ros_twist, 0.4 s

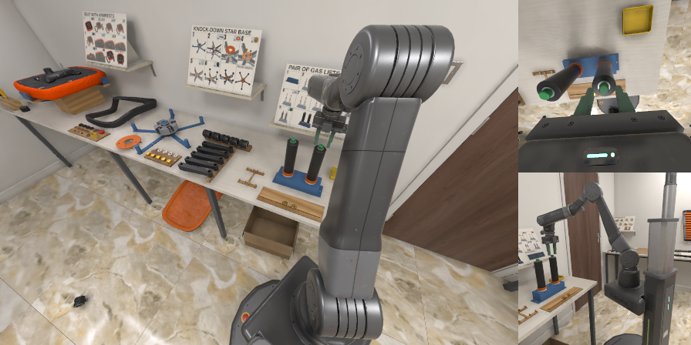R 493 334 293, 0 0 -100, 38 -93 0, 40. Base. Camera -114 61 744, 47 51 -72, 73 -68 0

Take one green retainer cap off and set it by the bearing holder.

twist: {linear: {x: 0.001, y: 0.000, z: -0.029}, angular: {x: -0.01, y: 0.01, z: 0.01}}
gripper: {position: 0.008}
cmd_vel: {linear: {x: 0.000, y: 0.000}, angular: {z: 0.000}}
